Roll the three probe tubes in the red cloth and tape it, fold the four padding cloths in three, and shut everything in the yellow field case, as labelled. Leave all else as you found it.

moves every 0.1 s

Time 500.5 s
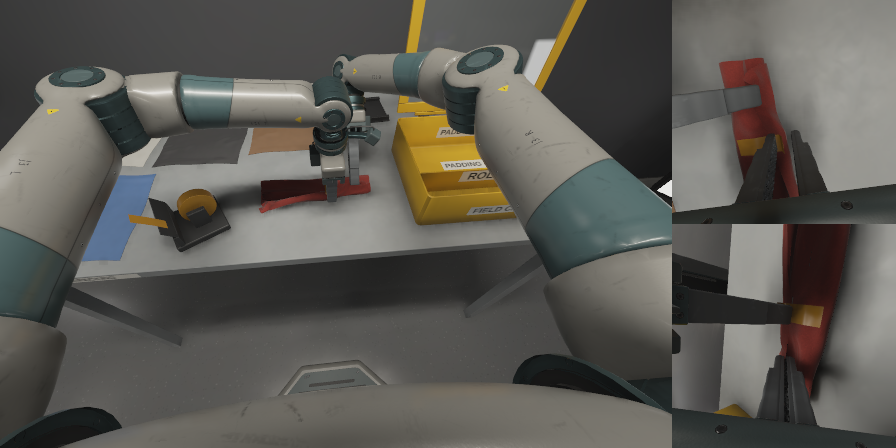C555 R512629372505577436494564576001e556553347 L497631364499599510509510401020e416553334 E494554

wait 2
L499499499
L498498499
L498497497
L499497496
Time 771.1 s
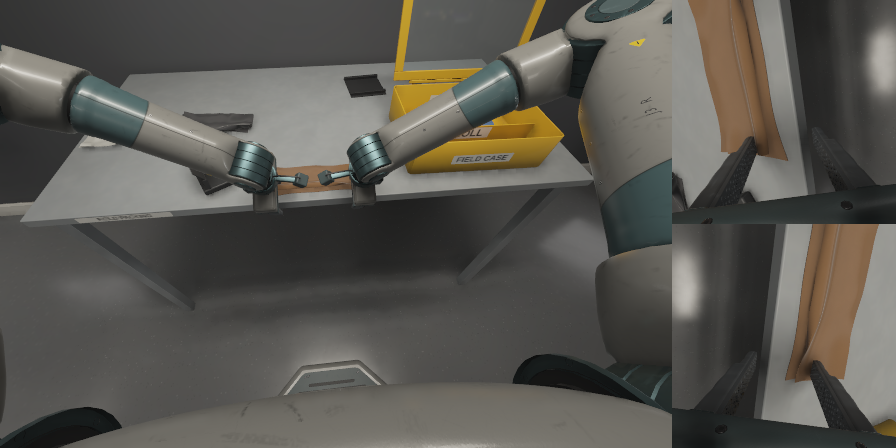C555 R513639374497586551493448585073e588536343 L459639369495586552507552415076e392535324 E494554

R500507495522500502500 L501506496522500502500e505533507
R500506495522500502500 L501506495522500502500e506537507
R500506494522500502500 L501506495522500501500e510539507
R500505494521500502495 L501505494521500501493
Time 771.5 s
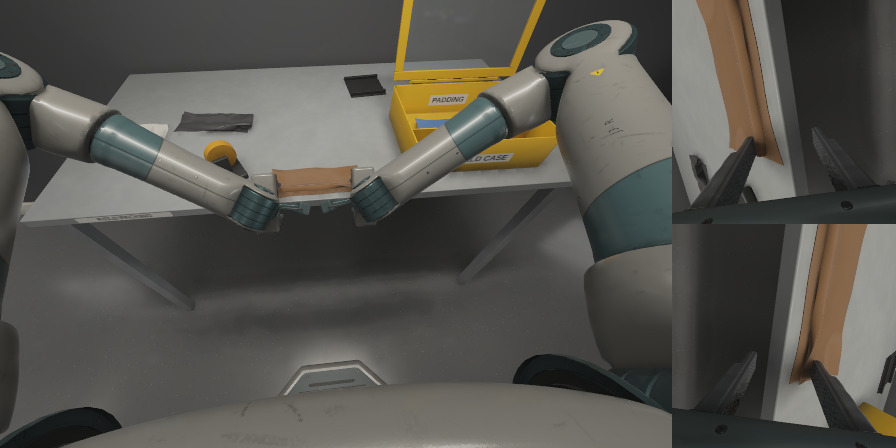C555 R513640373495573568494432573073e585546344 L459640369494573568505568427076e393545326 E494554

R499503493515500502500 L502502494516500501500
R500502494508500501493 L501502493508500501493
R500499495 L501499495
R501500496500500499493 L500500495500500500493
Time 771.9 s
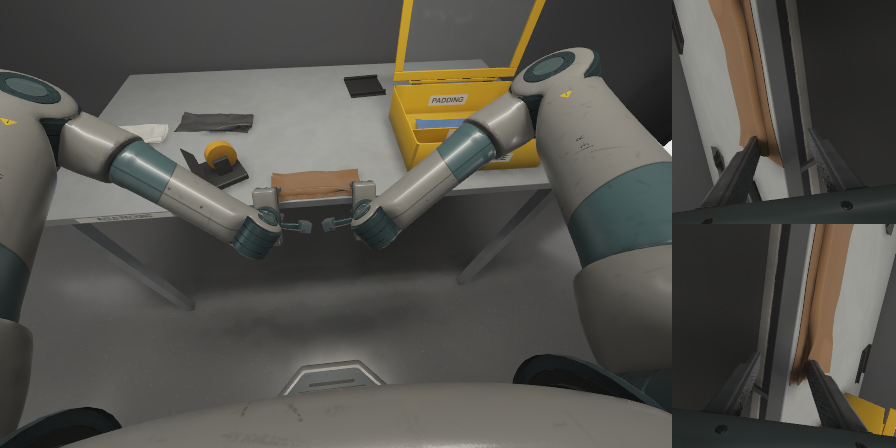C555 R513640372493560580495420560062e583553345 L459640367494560580505580440063e395552328 E494554

R501499496 L500499496
R501500495498500499494 L500500495499500500493
R501499495 L500499496
R501499495498500500493 L500500495498499500493
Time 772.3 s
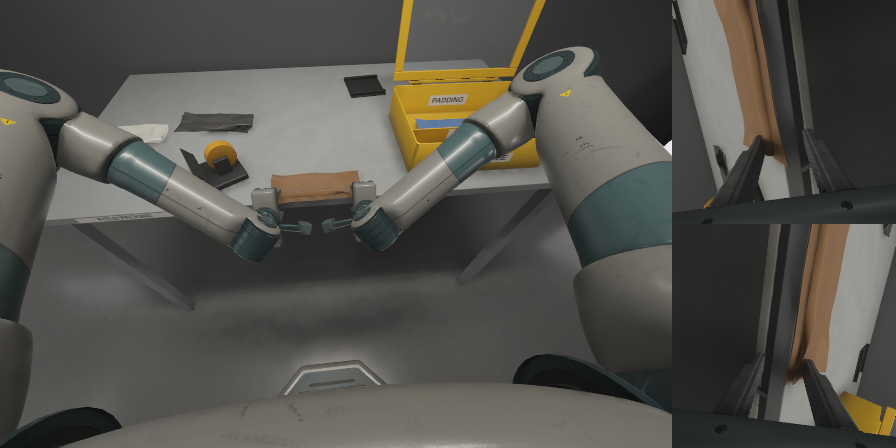C555 R513639371494560580495420560051e582553345 L459639366494559580505580441051e395552328 E494554

R501498496 L500499496
R501500496499500500493 L500500495498500500493
R501499496 L500499496
R501500496498500499493e498495501 L500499495498500500491
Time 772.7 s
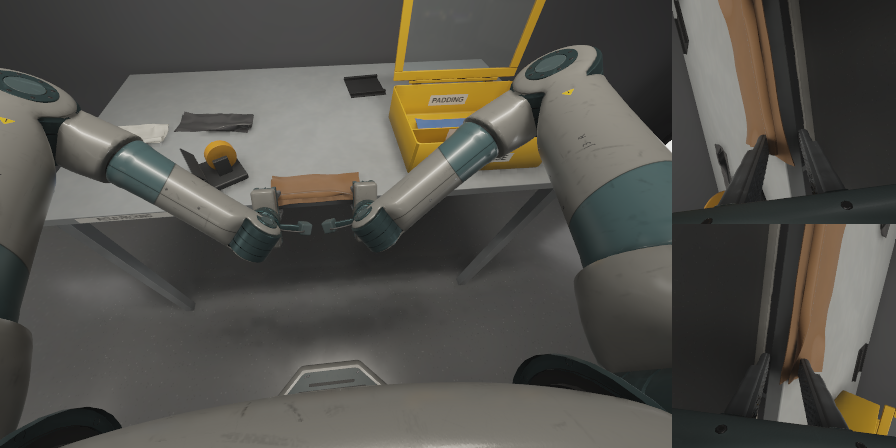C555 R513638370493560580495420559039e583552345 L459638365494559580505581441040e395551328 E494554

R501498495 L500498495
R501500496498500500494 L501497494498500500488
R501499495 L501496494
R501500496 L501495493497500500500
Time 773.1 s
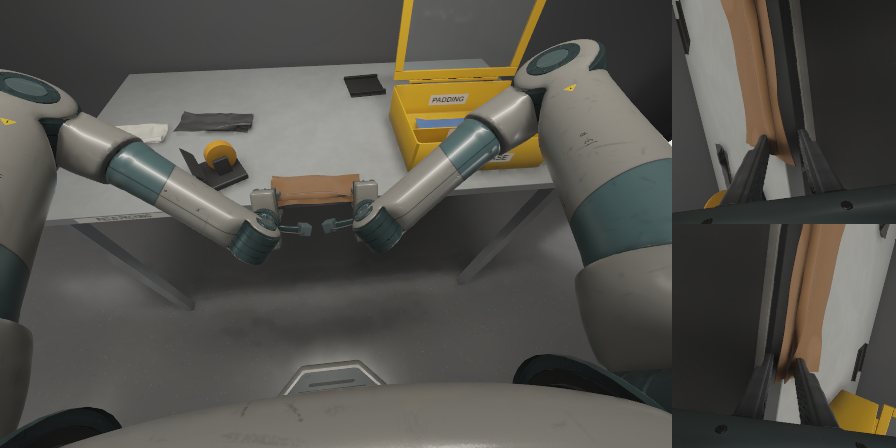C555 R513637369493560580495420560028e583550345 L460638365494559581505581442039e396552327 E494554

hold
hold
hold
hold
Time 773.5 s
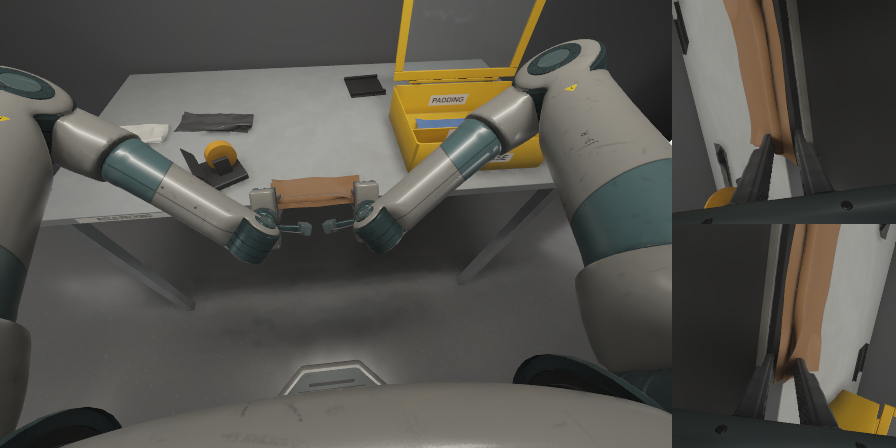C555 R513637368493561579495420560027e583551345 L460637363494560580505580440028e395550328 E494554

hold
R500500500 L499501501500500501497
L500501500500500501509
hold
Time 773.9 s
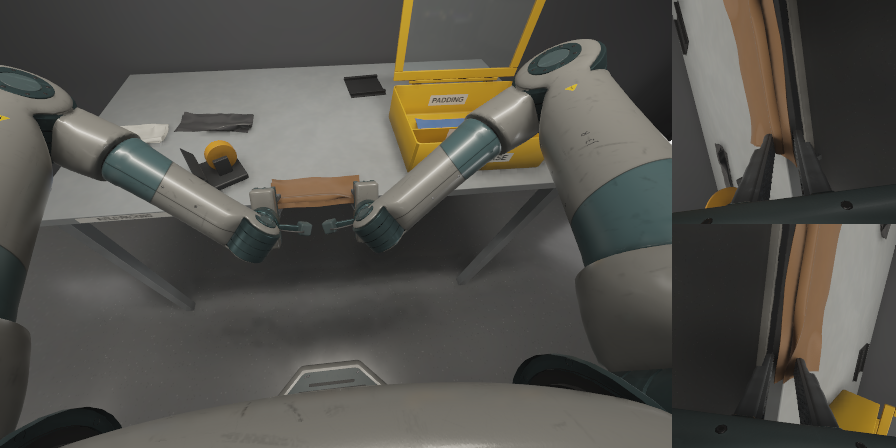C555 R513637368493561579495421561028e583550345 L460637364494560580505580440026e395550328 E494554

L500501499499500500500
R500500500500500499494 L500501500499500500494
R500499499 L500500499
R500500497499500500494 L500501498499500500494
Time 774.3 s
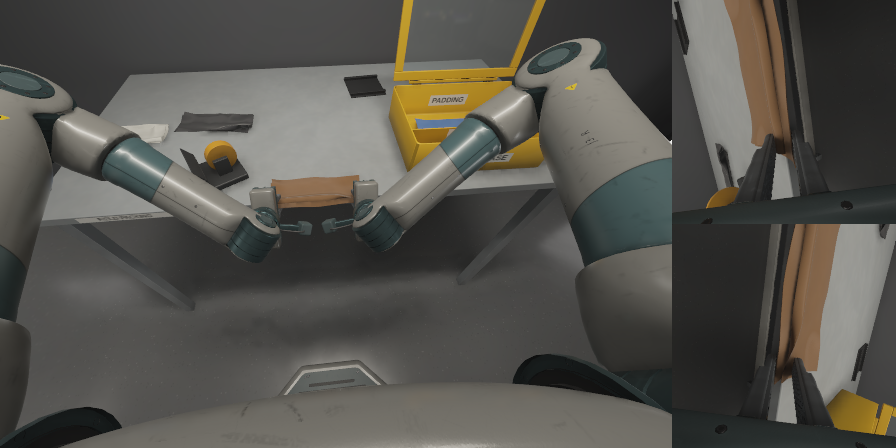C555 R513636369493560579495420560022e582550345 L460636364493560580505580440022e395550328 E494554

R501499497499500500500 L500500497
R501500497499500500494 L500500498499500500494
R501499497 L500500497
R501500496499501500496 L500500498499500500495
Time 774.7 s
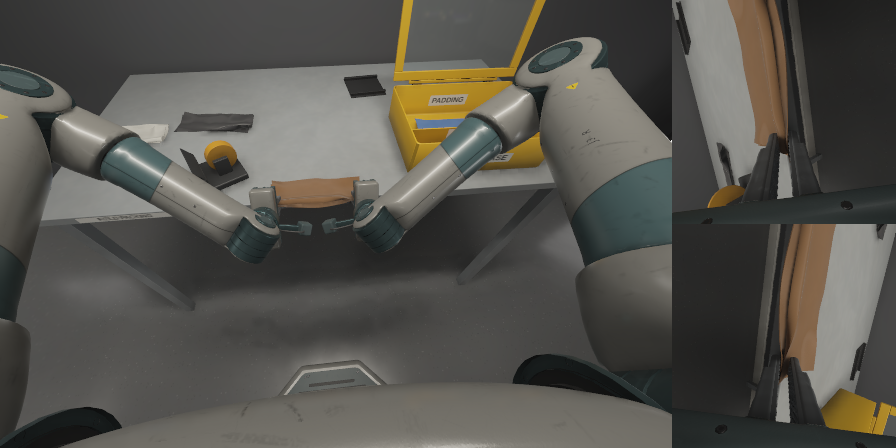C555 R513635368493560580495420560012e582550345 L460635363493560580505580440013e395550328 E494554

L500499497
R500500496 L500500497499500500495
L500499496499500500495
R500499497
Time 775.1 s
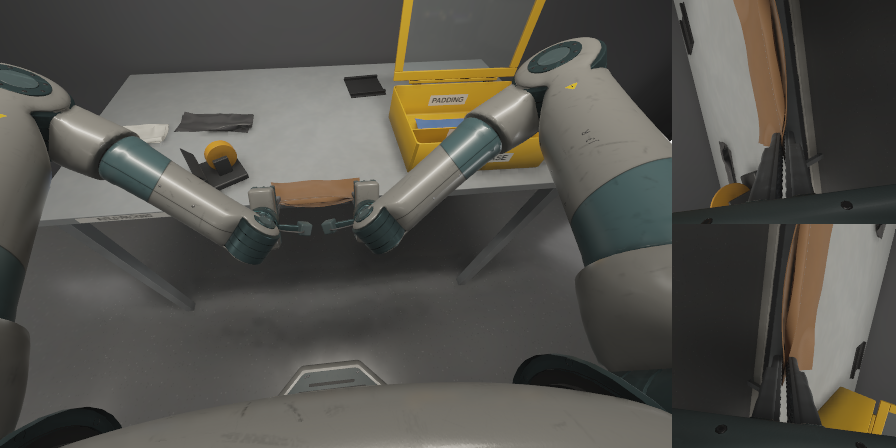C555 R514635367494560580496420560007e582550345 L460634363493559580505581441005e395549328 E494554

hold
hold
R500500498499500499495 L500503497498500500490
hold
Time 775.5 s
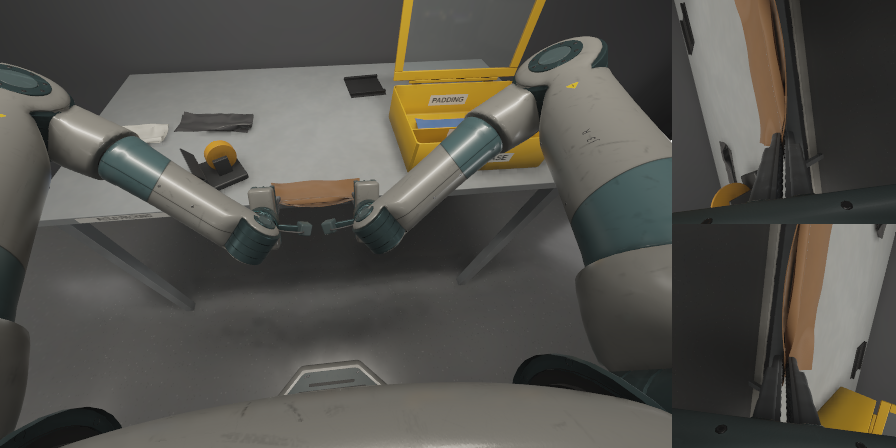C555 R514634367494560580496420560006e582549345 L460634362494559580505581441004e395549328 E494554

hold
hold
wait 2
R500498498 L499499498
R500493498 L499494497e498490499
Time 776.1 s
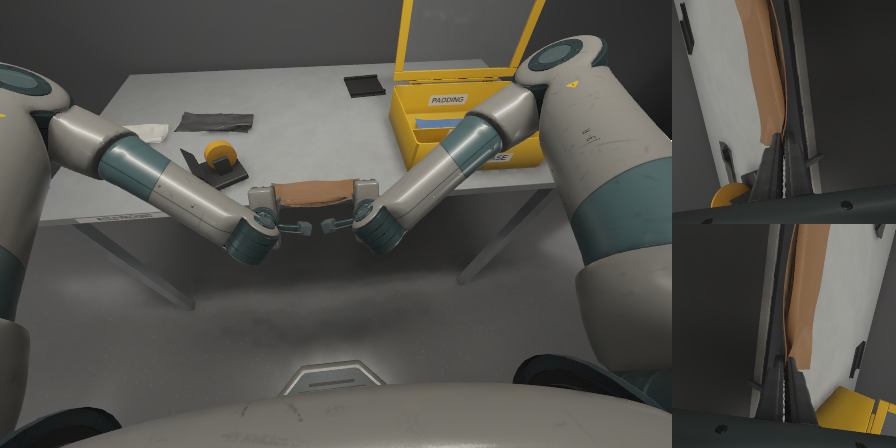C555 R513634367494560580495420560003e582549345 L460633362494559580505581441004e395549328 E494554

R500482498498499500500 L499483497497500500500e498478498
R500471500498500500500 L500473499496500500500e495468496
R500460505496500500500 L499461505495500500500
R499455510493500499500e517450491 L499454511493500500500
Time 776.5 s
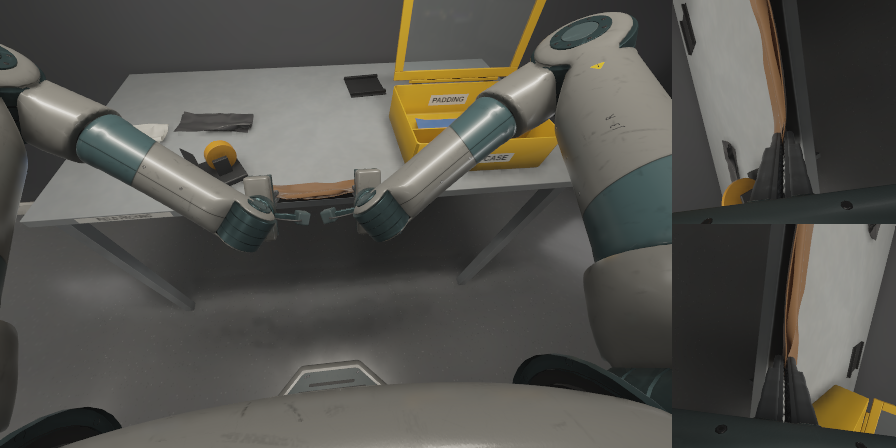C555 R514626367494563578495422563003e584543344 L460626362494563578505578437003e394541326 E494554

R499452517492500499500e519446487 L498452518492500500500
R498453522491500499500e519447485 L498453523491500499500
R498455526491500500500e518451483 L498454526491500499500
R497455529492500500500e516457484 L497455529492500499500
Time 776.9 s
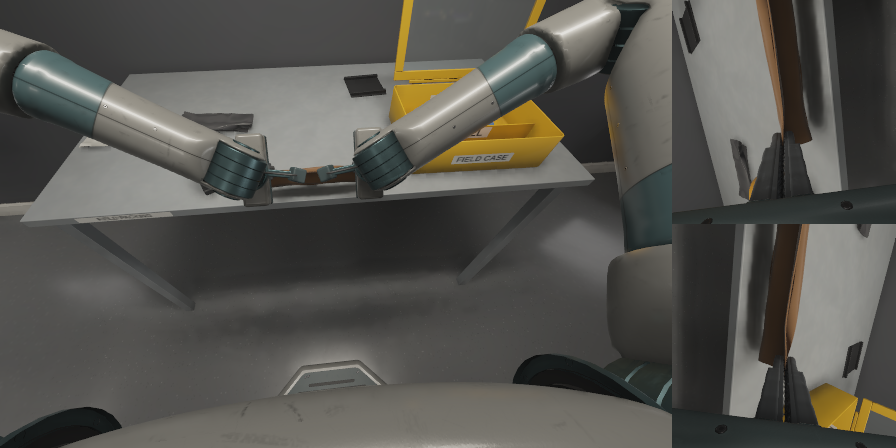C555 R513611374495570571494429570003e590526340 L459611370494570571506571430003e390525321 E494554

R497456531492500500500 L497456531492500499500
R497458533493500499500 L497458534493500499500
R496461536493500499500 L497460537493500499500
R496463538493500500500 L496463539493500499500
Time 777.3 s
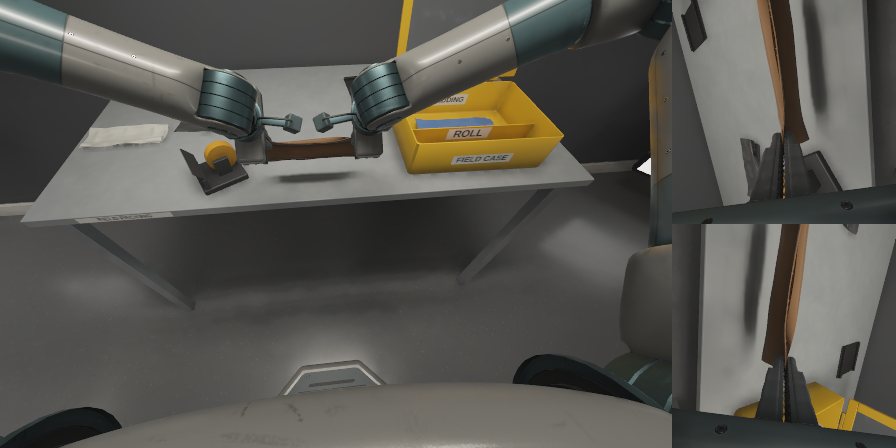C555 R512599385495576565494435575003e593515336 L458599380494576565506565425003e387514316 E494554

R496466540493500500500 L496466540493501499500e504480493
R497468541493500500500 L496468541493501499500e507485497
R497471542493500500500 L496471542493501499500e511490501
R496473543494500500500 L496473544494500499500
